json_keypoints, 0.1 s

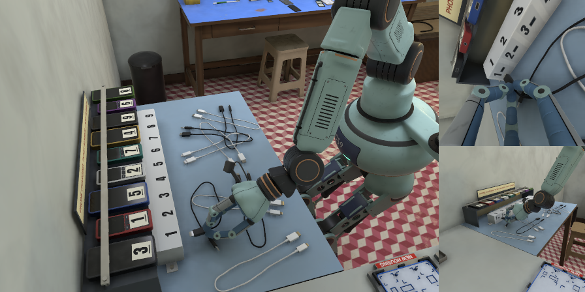R 582 296 43, 84 6 -53, -53 -4 -85, 0, tips 0 -5 144, 9 4 147, -8 4 147. Base. Camera 666 722 672, -18 -73 -66, -97 25 0
{"arm": {"points": [480.4, 289.1, 106.5, 587.0, 296.5, 51.0, 576.3, 295.6, 34.0], "thumb": [0.0, -4.6, 143.5], "index": [9.3, 4.4, 147.3], "middle": [-7.8, 3.8, 147.2]}, "base": [0.0, 0.0, 0.000]}

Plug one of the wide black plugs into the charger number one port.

{"arm": {"points": [481.0, 292.0, 102.1, 591.6, 296.6, 53.4, 576.1, 296.0, 27.5], "thumb": [0.0, 6.0, 137.1], "index": [-13.9, -7.9, 130.9], "middle": [14.2, -8.9, 130.0]}, "base": [-0.1, -0.1, 0.000]}
